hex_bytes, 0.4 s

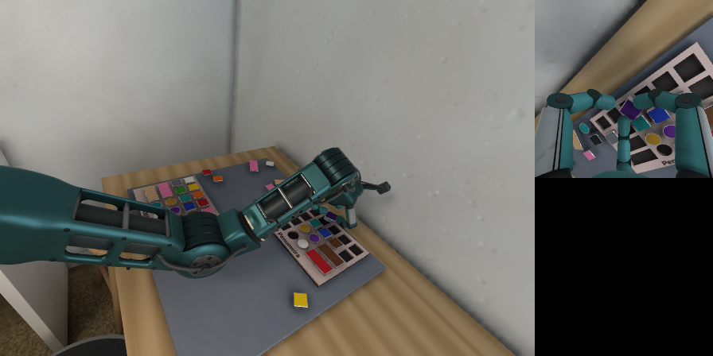R 228 430 477, 18 95 24, -59 30 -75, 30, tips 0 -22 135, 20 12 136, -21 12 137. Base. Camera 476, 7 58 81, 99 -12 0

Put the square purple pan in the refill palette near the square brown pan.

B949267907F98F9AF7E64800800800800800800800800800800800800
